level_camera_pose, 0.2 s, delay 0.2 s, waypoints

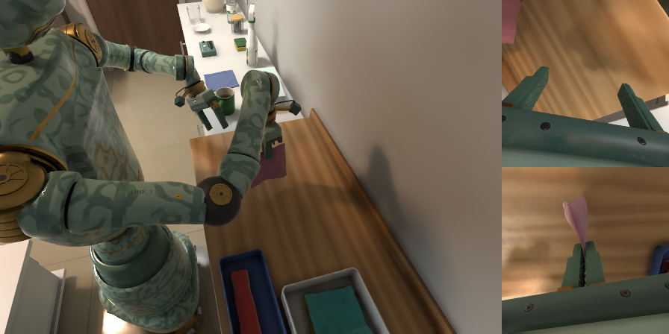R 40 593 549, 11 99 -6, 41 -10 -91, 4. L -125 653 736, 43 83 -37, -63 56 54, 93. Base. Camera 767, -1 77 64, 100 1 0
R510648387511599494541490409004 L469663434543583463437556554093 B500500500

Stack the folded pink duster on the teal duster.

R514647382516598493548486414004 L467658436542583463437556553100
